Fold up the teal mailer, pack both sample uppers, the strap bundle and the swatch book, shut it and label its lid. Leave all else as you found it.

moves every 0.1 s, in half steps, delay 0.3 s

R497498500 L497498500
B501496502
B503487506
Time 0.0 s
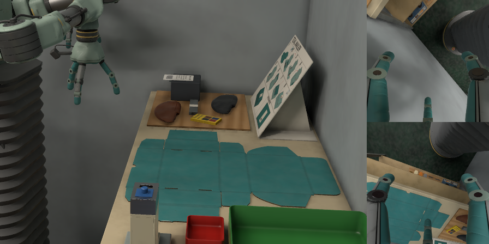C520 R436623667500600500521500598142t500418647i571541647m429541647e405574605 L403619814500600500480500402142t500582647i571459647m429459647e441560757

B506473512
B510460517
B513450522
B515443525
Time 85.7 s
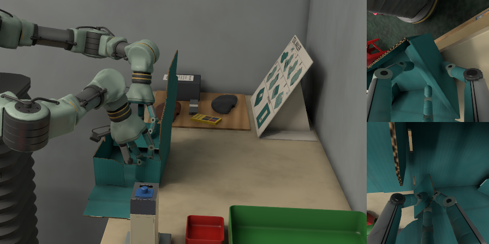C520 R479657622537591517545466583000t500492641i503503647m494503647e421607551 L470659678495596472506529596064t500540647i535480646m464481647e430606750

L497530506523500497500t500481495i479512493m523512492
L497524506t500473490i470517486m532518485
L497512506507500499500t500473489i472516485m528517485
L497504503t500473489i478514487m522514487
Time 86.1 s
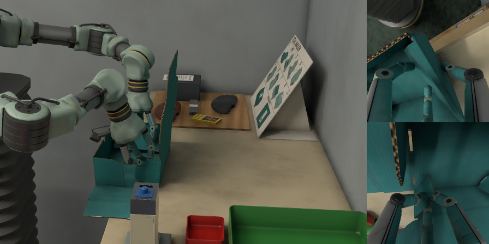C520 R479657622537591517545466583000t500492641i503503647m494503647e421607551 L471663677500600493506507600058t500537646i531482645m467481646e434602742

L499500504t500473489i486513492m514513492
L499500504t500473489
L497500506i488513491
Ri466481467 L499500507
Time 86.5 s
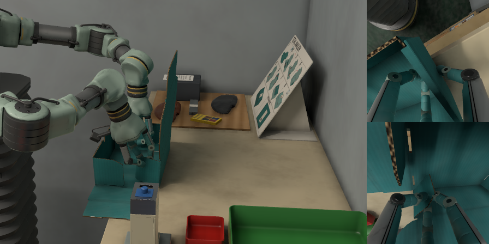C520 R479657622537591517545466583000t500492641i503503647m494503647e421607551 L471666679501600500505500600017t500527643i507490637m494490637e435601740

L499500507
L499498507t500471486i483515488m516515488
L499498507
Rt500519487 L499496507
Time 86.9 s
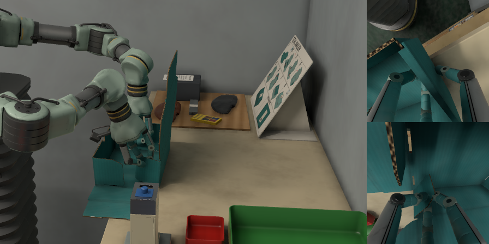C520 R479657622537591517545466583000t500492641i503503647m494503647e421607551 L471665680501600500505500600014t500524645i506491638m494491638e435601741

L499496504t500474485i482513486m518513486
Ri467480467 L499492504t500477487i482512486m518512487
hold
Lt500477486i481513485m519513486
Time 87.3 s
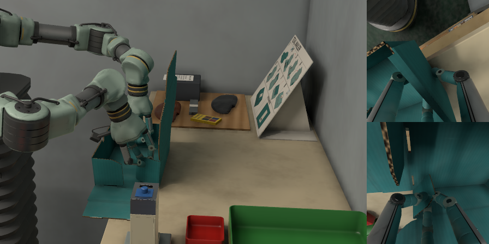C520 R479657622537591517545466583000t500492641i503503647m494503647e421607551 L471666681501600500505500600003t500515644i505496639m495495638e434601742

Lm519513485
hold
hold
hold
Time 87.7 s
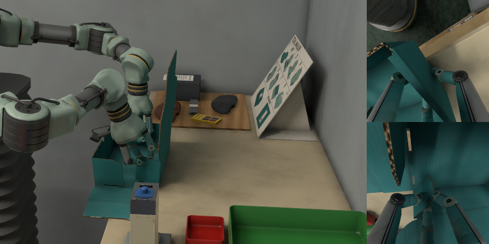C520 R479657622537591517545466583000t500492641i503503647m494503647e421607551 L471665682501600500506500600003t500515644i505495640m495495639e434601742

hold
L497496500
L494494500
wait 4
L499500501
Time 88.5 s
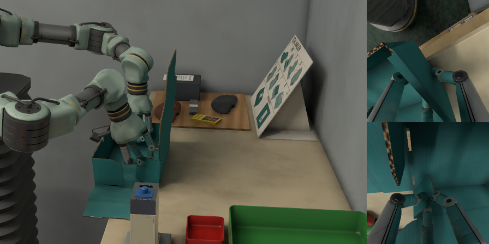C520 R479657622537591517545466583000t500492641i503503647m494503647e421607551 L471665682501600500506500600003t500515644i505495640m495495640e434601743

L499504501
L499512501
L499518501
L499522501
L499530501
L499536501
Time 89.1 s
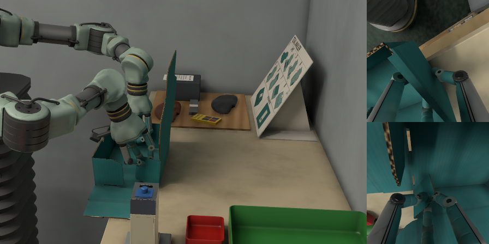C520 R479657622537591517545466583000t500492641i503503647m494503647e421607551 L471665682501600500506500600003t500515644i505495640m495495640e434601743

L499542501
L497544500
L497544500
hold
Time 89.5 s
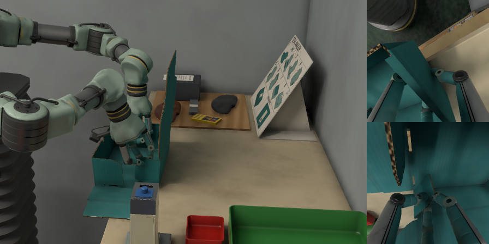C520 R479657622537591517545466583000t500492641i503503647m494503647e421607551 L471666682502600500505500600003t500514643i505494640m495494639e434602743

Lt500479488
Rt500520487
hold
hold
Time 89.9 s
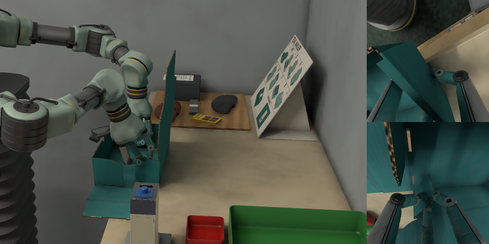C520 R479657622537591517545466583000t500492641i503503647m494503647e421607552 L471668682502600500505500600003t500513642i505494640m496494639e434603742

L496530499
R500500500500498500500 L496526499t500484492i485511488m514511489
R500498497497492500500 L496520499t500494498i494504497m505504497
R497498494497484500500 L496514499t500501500i501500500m499500500
R494498486494474500500 L496508499t500502500i501499500m499499500
R490496482492464500500 L494490500t500503500i502499500m498499500
R487494476489458500500 L494462500t500503500i503498500m497498500
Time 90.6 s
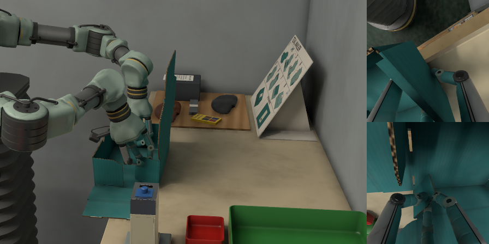C520 R479657621537591517543467584000t500492641i503503647m494503647e421607551 L471668682501600500505500600004t500514643i506493641m495493640e434603742

R484494476489454500500 L494438500t500508502i509496503m490496503
R486494477490456501500 L497414500t500508503i513495505m488496505
R487492479490458501500t500518489i469482471m533481469 L499400499m488496505
R491494483492466500500t500511494i474484477m528484476 L499396493501504501500t500503502i508498503
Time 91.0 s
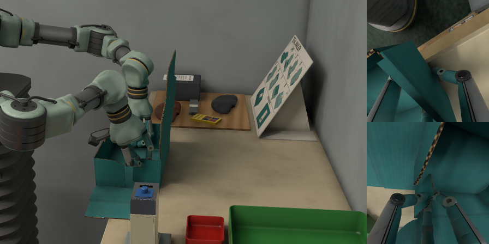C520 R478657619533592520525471592000t500492641i503503647m494503647e420605548 L471666682501600500506500600012t500518643i509491641m492491640e434602743

R493496487494476500500t500507497i481488486m520488486 L497406483501508501500t500503501i505499501m494498502
Rt500503499i493496496m507496496 L497434463500516500500i503499501
R497496497t500500499i500501500m499500500 L497462446500526500500t500505500i504498500m495498500
R496488499t500499499i501501500m498501500 L497486432500534500500m496498500
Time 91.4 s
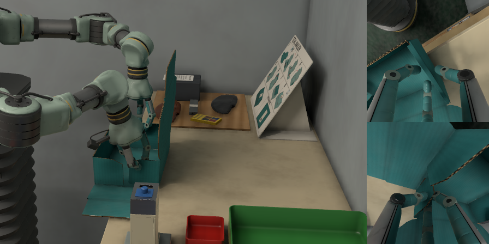C520 R476656615528593522503476597000t500491642i504503647m494503647e418602545 L471651682501600500507500600034t500525646i522487646m479487646e435593743

R493478496t500498499i502501499m498501499 L500500426500538500500t500504500i503498500m496498500
R486456492t500497500i503501499m498501499 L500516429500536500500t500504500i504498500m496498500
R479438487t500490502i511506499m491505499 L503528438500532500500t500504500i504497500m496498500
R470434482500504497500t500488503i510505499m492505499 L503542449500526500500t500504500i505497500m496498500
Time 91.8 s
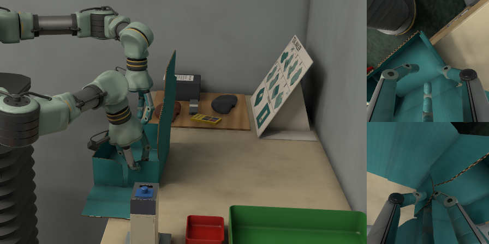C520 R476656614527594522500477597003t500488642i506505648m491505648e418602545 L471644673501600500521500598043t500530646i525485646m474485646e437587737

R462444479503510494500t500490503 L504554459500522500500t500504500m496498500
R455462478507516490500t500495502i506502500m496503499 L505562466499518499500t500505500i504498500m496497500
R453478476510520487500t500497502i506503501m495503500 L504564470499516499500i504498500m496498500
R450488476510524487500t500500501 L504566479499512499500t500504500i504498500m496498500
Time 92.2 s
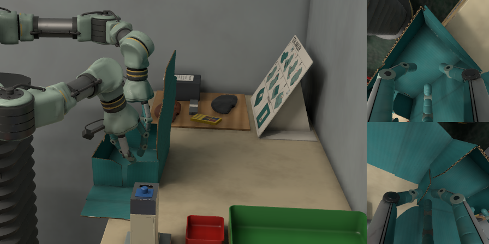C520 R473647612528593522501476597022t500478645i514509646m485509647e416597542 L472650662500600500539500592053t500535646i530482646m470483646e440588726

R450492476511524486500t500499500i505503500m495503500 L501566487
R449492478511524486500t500499500e452508461 L500562497
R452492478510524487500t500497500i504502500m496502500 L497554500
R460492483508520489500t500497500i504502500m496502500 L497542503
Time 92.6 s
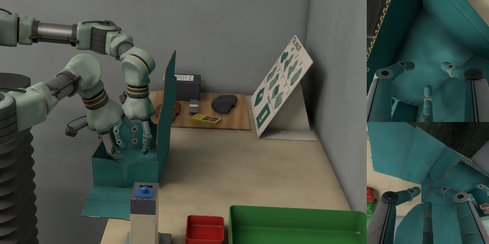C520 R465643608537590523510471595032t500474647i520512647m480512647e409597534 L473661657500600500547500588063t500540646i534480646m465480646e441595721

R470494487506514491500t500497500i503502500 L499532501
R483496494503508494500 L499530504
R493498499501504499500 L499534504
Li500499502
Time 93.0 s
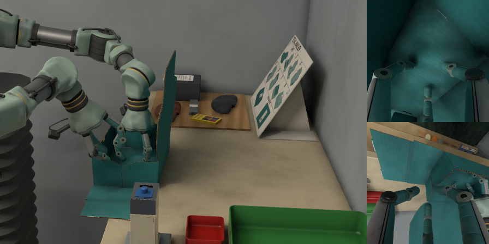C520 R458642604547585523520464591041t500472646i525514647m475514646e401598528 L473668657500600500547500588065t500541646i536480646m465480646e440601719

R503500503 L499534504m499499501
Lt500498500i497500501m503501500
Lt500494500i493503500m507504500
Lt500491499i488506499m511506498
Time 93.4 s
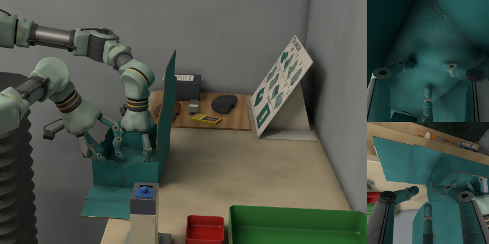C520 R456641603549584523522463590043t500470646i526515647m474515646e399599526 L473669656501600500547500588065t500541646i536480645m465480646e440601719

Lt500490499i487506499m512507498
hold
Lt500493499i490505499m502501500
R500498503 Lt500495500i494504500m497498501
R500496503 Lt500497500i496503501m494497502
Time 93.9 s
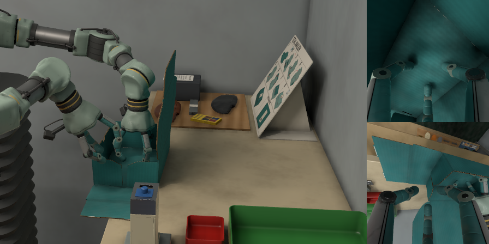C520 R457642603549584523522463590043t500470646i526515647m474515646e400599527 L473669657500600500547500588059t500540646i535480645m472484644e440601718

Lt500498501i498502502m493496502
Lt500499501m493496502
Li499501502m493496502
Lt500499501i500500502m493496502
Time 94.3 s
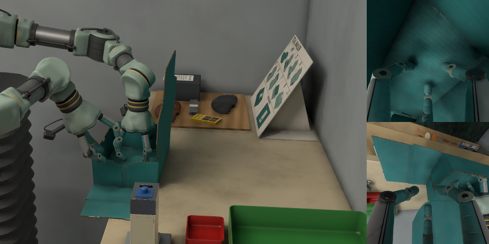C520 R457641603549584523522463590043t500470646i526515647m474515646e400599527 L473669657500600501547499588055t500540645i534480644m475486644e440601718

Lt500500501
R496504493501500499500 Lm493496502
R487514476503502494500
R473530448506504491500t500498500i501501500m499501500 Li501500502
R459546420508508486500
R449556398513508482500t500497500i503501500m497501500
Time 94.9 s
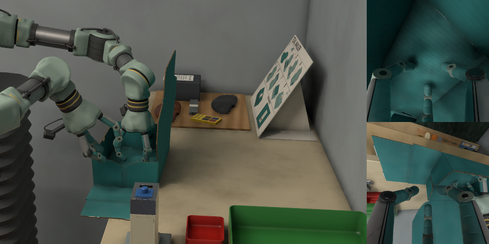C520 R456641603549584523522463590043t500470646i526515647m474515646e399599526 L473669657501600501547499588058t500540645i534480644m472484644e440601718

R443560390513510479500
R449550404510508482500t500497500i503502500m497502500
R464534434507504487500
R480520463504502493500
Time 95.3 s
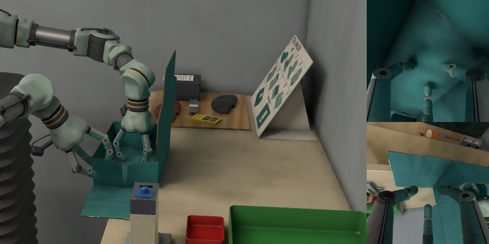C520 R451648592555580525522457588047t500468646i527516647m473516646e383602517 L473669657501600501547499588058t500540645i534481644m472484644e440601718

R490514479504502496500
R491512483503502497500
R490512482503502497500
R490510482503502497500
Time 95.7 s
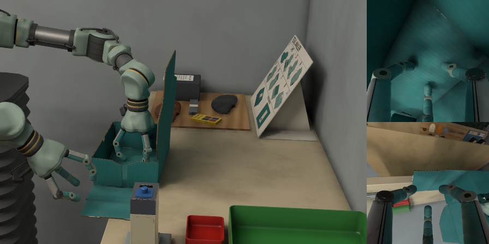C520 R444655578563573527521451585053t500465646i530517647m470518647e363600511 L473669657501600501547499588058t500540646i534481644m471484644e440601718

R490510482503502497500
R491510483503502497500
R491512483501502496500e472502497
R493512482501502496500e470510499
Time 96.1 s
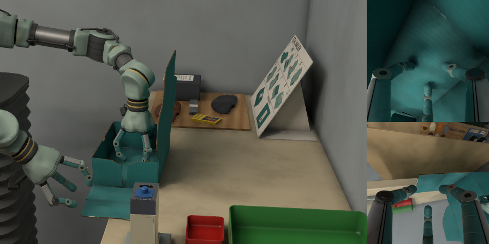C520 R443657575565571527521449583053t500465646i530518647m470518647e358598510 L473669657501600501547499588058t500540645i534481644m471484644e440601718

R494512486503500497500t500498500i502501500m498501500e470516499
R496514490504502496500e473524502
R497518492506502497500t500498500e473534504
R499520493506504497500e476534504
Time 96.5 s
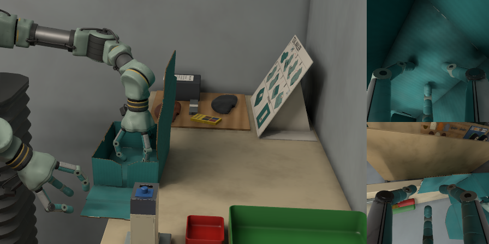C520 R441659572566569528521447582053t500465646i530518647m470518647e354597509 L473669657501600501547499588058t500540645i534481644m471484644e440601718

R499520490506504497500e476530504
R500520492506506497500e480524503
R499520493507504496500e479524504
R500520494507504496500e483524506
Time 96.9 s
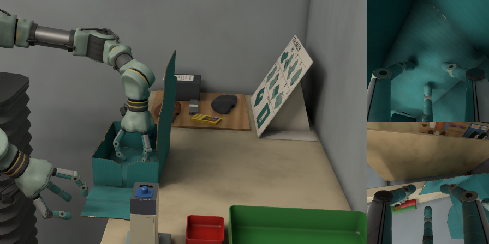C520 R441662570568567529521444581057t500463647i532519647m468519647e350602510 L473669657501600501547499588058t500540645i534481644m471484644e440601718

R500526494508506497500e477538509
R508544497514510494500e468578521
R518560499520512494500e462610536
R533560498518512493500e476614541
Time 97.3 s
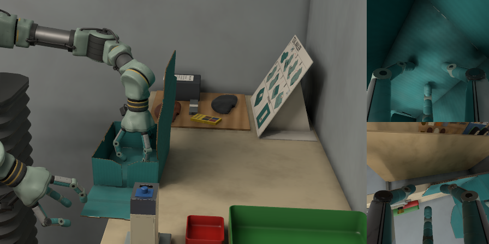C520 R441665569570565530521441578058t500463647i532519647m468519647e347606510 L473669657501600501547499588058t500540645i534481644m471484644e440601718

R542540500513508496500e499588535
R547508498507500499500e518546518
R542480500506494503500i501500500m499500500e533506501
R534454500507482507500e541464484
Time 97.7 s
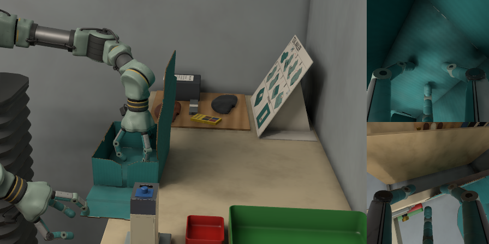C520 R443673568574560532524433570058t500463647i532519647m468519647e342621515 L473669657501600501547499588058t500540645i534481644m471484644e440601718

R527436504511474511500t500498500i502501500m498501500e549432473
R524426510514466514500
R523424517517464517500t500498500i501502500
R523426525518462518500
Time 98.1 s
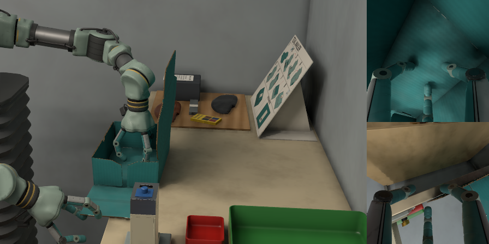C520 R450673568573559536523430568058t500463647i533518647m468519647e346625516 L473669657501600501547499588058t500540645i534481644m471484644e440601718

R523430534518460518500
R524438544517458520500i499502499
R526446551514456520500i498502499
R527452558511456520500
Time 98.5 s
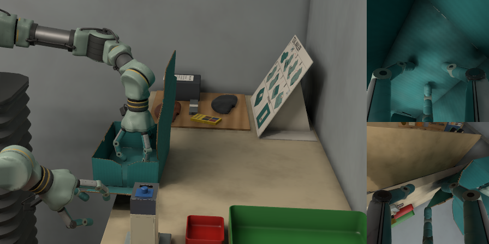C520 R453661571558561554516426566063t500461647i536519647m466519647e355615513 L473669657501600501547499588058t500540645i534481644m471484644e440601718

R529456562507458518500
R530460566506462517500i497502500
R531464571504466516500
R529470573504474516500
